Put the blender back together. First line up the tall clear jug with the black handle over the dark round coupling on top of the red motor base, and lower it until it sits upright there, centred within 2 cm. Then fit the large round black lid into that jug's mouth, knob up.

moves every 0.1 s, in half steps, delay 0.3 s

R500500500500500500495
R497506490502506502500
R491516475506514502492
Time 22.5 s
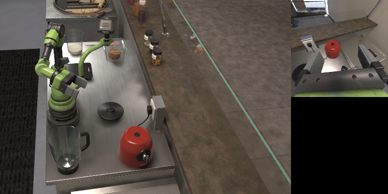C540 R449724512592529473480476405094

R482528459510526505500
R475536446512534505492
R470542438514540507500
R466546436516544507492
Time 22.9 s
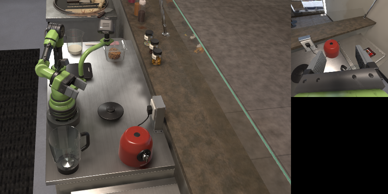C540 R448727507589531466471478407073

R462546438518544507500
R458548441518544505492
R455548445518544505500
R455548449518546503492
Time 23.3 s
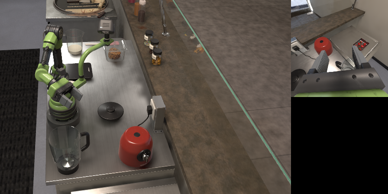C540 R443733498578537450453484413065

R455548451518546503500
R453546455518546501492
R452548459518544499500
R450548463518544497495
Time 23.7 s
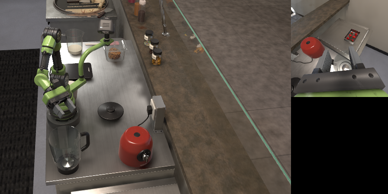C540 R435742488561546435430493429041

R452548467518544497500
R452548469518544497500
R454548473518542497500
R455546477516542495500
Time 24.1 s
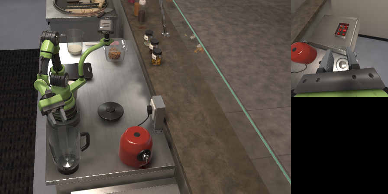C540 R426750481544552427414501449036

R463540482514536495500
R471530488512528495500
R480520493508518496500
hold
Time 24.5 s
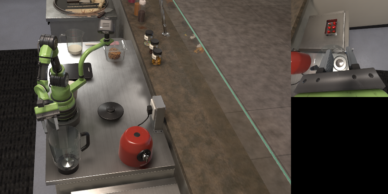C540 R419758477528558424405507470036

hold
hold
R500504500
R500520498
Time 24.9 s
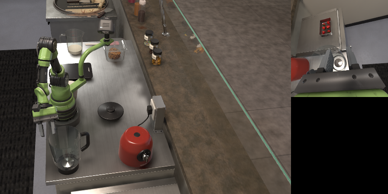C540 R417760477525560424403509476036

R498542498
R498554498
R498558500
R498552500
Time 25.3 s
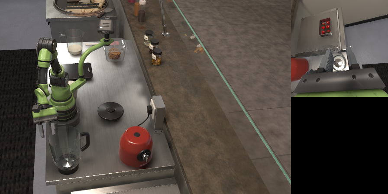C540 R417764476525560424403509476036

R500544500
R500530500
hold
hold
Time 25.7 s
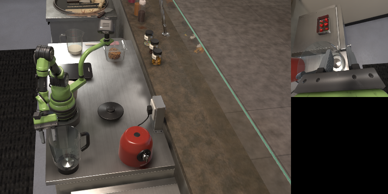C540 R417773476524560424403509476036

R500500500500500500464
hold
hold
hold
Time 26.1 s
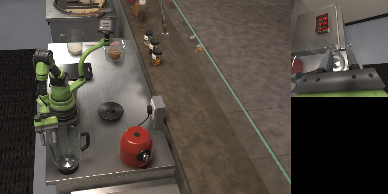C540 R417774476524560424403509476033

R500496500
R500480500
R500458500
R500436500
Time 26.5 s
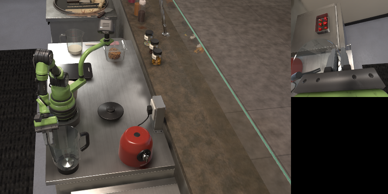C540 R417774476524560424403508476011

R500424502
R500432502
R500446500
R500468498
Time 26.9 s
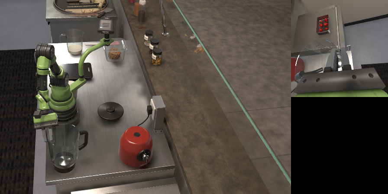C540 R417764477524561425403508475012

hold
hold
hold
hold
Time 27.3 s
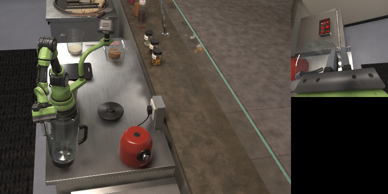C540 R417759476524560424403508476012

R502498502500500496500
R506496500
R526484494500492494500
R553468483502482494500
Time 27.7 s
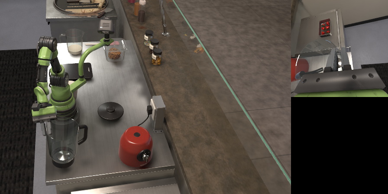C540 R417758476524560424403508476012

R584448477502472492500
R604436474500466492500
R618428477501464490500
R623426482501462490500
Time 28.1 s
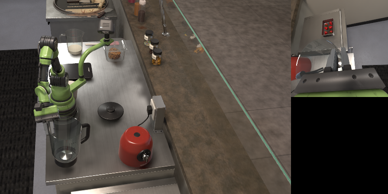C540 R424754474531561427406509467012

R627426492503462490500
R628428500503462490500
R630434510502464492500
R631440518504462492500
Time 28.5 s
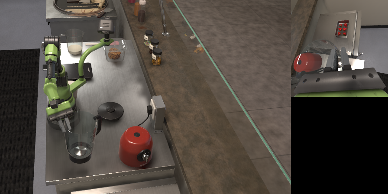C540 R447742471550560438417512445012

R635446526504462492500
R636454530504462492500
R638464537504462494500
R638474541504460494500
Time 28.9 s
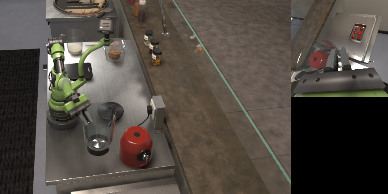C540 R467733473562560450430514430012

R635484550504460496500
R633492558502460496500
R622498564502464496500
R608506563504468496500
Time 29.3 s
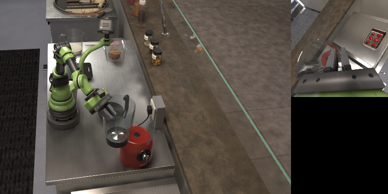C540 R490729480573559465447515416012

R575522549504476498500
R542536531
R515540513
R504536506
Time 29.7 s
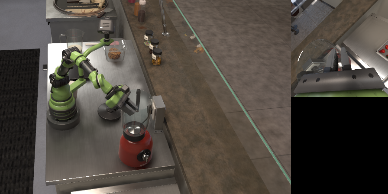C540 R509730490578559479464515408012

R498524504
hold
hold
hold
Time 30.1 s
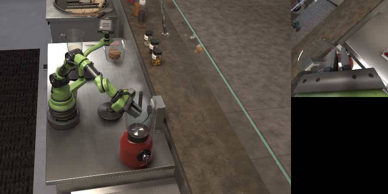C540 R511736491579559481467515407012

hold
R502506500502500502524
hold
hold
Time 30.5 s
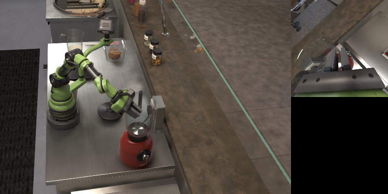C540 R511736491579559481466515407013

hold
R498484500
R494456502
R489430513500496500504
